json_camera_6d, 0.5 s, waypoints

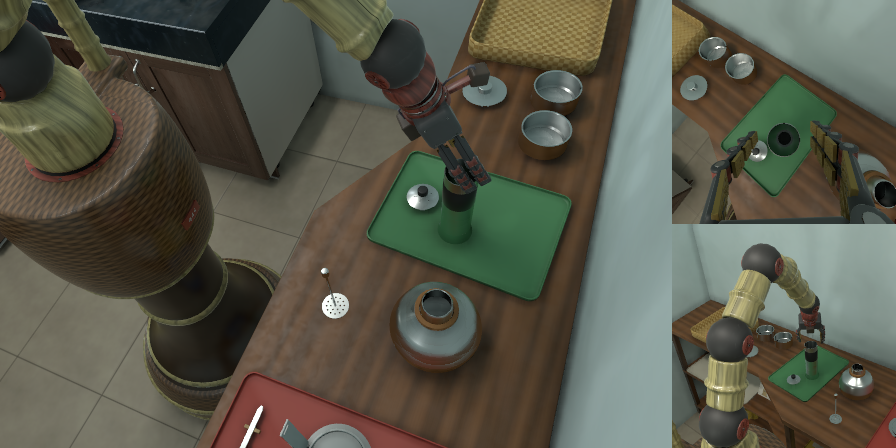R 212 -107 871, 51 37 77, 24 80 -55, 84. Base. Camera 930, -13 -53 -84
{"arm": {"position": [0.212, -0.107, 0.871], "rotation": [0.826, -0.465, -0.319, 0.240, 0.802, -0.547], "gripper": 0.084}, "base": [0.000, 0.000, 0.000]}

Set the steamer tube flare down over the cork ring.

{"arm": {"position": [0.213, -0.092, 0.893], "rotation": [0.819, -0.469, -0.332, 0.240, 0.805, -0.543], "gripper": 0.077}, "base": [0.000, 0.000, 0.000]}
